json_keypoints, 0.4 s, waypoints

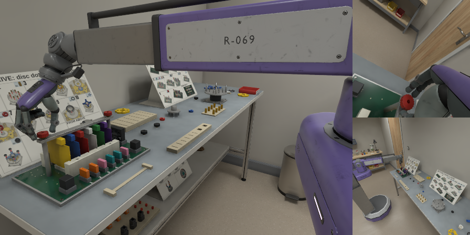R 752 -111 145, -3 -9 -100, 43 90 -9, 34, tips 15 23 122, 24 72 123, 7 72 123, -9 32 78, -18 32 70. Base. Camera 229 358 394, 29 -90 -32, -95 -31 2
{"arm": {"points": [755.8, -99.9, 264.7, 740.7, -135.0, 147.8, 763.7, -86.5, 142.7], "thumb": [15.2, 23.1, 121.5], "index": [23.9, 72.4, 123.3], "middle": [6.5, 71.7, 122.6], "ring": [-8.5, 31.5, 78.3], "little": [-18.2, 32.3, 70.3]}, "base": [0.0, 0.0, 0.000]}

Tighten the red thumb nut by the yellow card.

{"arm": {"points": [746.8, -101.4, 262.8, 764.7, -135.0, 145.7, 739.7, -86.4, 140.8], "thumb": [14.9, 22.6, 121.6], "middle": [6.6, 71.8, 122.6], "ring": [-8.6, 31.4, 77.7], "little": [-17.9, 31.9, 69.9]}, "base": [0.1, 0.3, 0.000]}
